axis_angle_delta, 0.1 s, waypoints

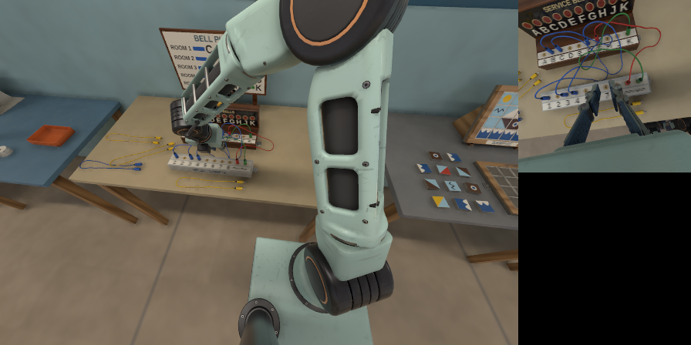R 423 365 168, 47 4 -88, 7 -100 -1, 23. Base. Camera -11 144 686, 54 7 -84, 13 -99 0

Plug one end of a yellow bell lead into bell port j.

position: 1.8 -9.0 0.0; rotation: -0.09 1.00 0.03 11.9
base: 0.0 0.0 0.0
